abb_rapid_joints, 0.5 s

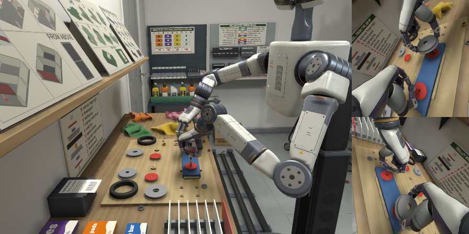R joints 63 47 -83 123 43 -61 46, 469 -85 102, -1 0 -100, 82 58 0, 65, tips 15 7 124, 23 86 126, 7 87 125, -10 43 56, -22 42 51. L joints 25 26 -40 119 29 -82 10, 477 69 77, 4 6 -100, -77 64 1, 8, tips 18 -30 107, 19 -61 108, 7 -45 63, -10 -43 56, -22 -42 51. Torso joints 758. Base. Camera 550 966 522, -2 -96 -29, -100 3 -2
T_ROB_R: MoveAbsJ [63.3,47.3,-82.9,122.7,42.7,-61.2,46.1], vmax, fine, tool0;
T_ROB_R: g_MoveTo 64.5;
T_ROB_R: Set_thumb [15.2,7.2,124.2];
T_ROB_R: Set_index [23.2,86.4,125.6];
T_ROB_R: Set_middle [6.7,87.1,125.4];
T_ROB_R: Set_ring [-10.3,42.9,55.7];
T_ROB_R: Set_little [-22.2,41.8,51.1];
T_ROB_L: MoveAbsJ [24.8,26.3,-40.1,119.1,28.6,-81.8,10.4], vmax, fine, tool0;
T_ROB_L: g_MoveTo 7.5;
T_ROB_L: Set_thumb [17.8,-30.5,106.9];
T_ROB_L: Set_index [18.7,-61.3,108.2];
T_ROB_L: Set_middle [6.6,-44.7,62.9];
T_ROB_L: Set_ring [-10.3,-42.7,55.5];
T_ROB_L: Set_little [-22.1,-42.0,50.6];
Set_torso [758.4];
Set_base [0.0,0.0,0.0];

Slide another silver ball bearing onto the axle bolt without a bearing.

T_ROB_R: g_MoveTo 50.0;
T_ROB_R: Set_thumb [16.1,19.2,124.4];
T_ROB_R: Set_index [22.6,81.5,125.6];
T_ROB_R: Set_middle [6.4,79.6,125.1];
T_ROB_R: Set_ring [-10.6,42.3,56.0];
T_ROB_R: Set_little [-21.7,41.9,51.3];
T_ROB_L: MoveAbsJ [24.6,26.2,-40.2,118.2,28.4,-80.9,10.1], vmax, fine, tool0;
T_ROB_L: g_MoveTo 0.0;
T_ROB_L: Set_thumb [17.1,-32.9,105.2];
T_ROB_L: Set_index [19.4,-54.0,104.5];
T_ROB_L: Set_middle [6.6,-44.7,62.8];
T_ROB_L: Set_ring [-10.4,-42.9,55.2];
T_ROB_L: Set_little [-21.7,-42.0,50.6];
Set_base [0.0,-0.1,0.0];
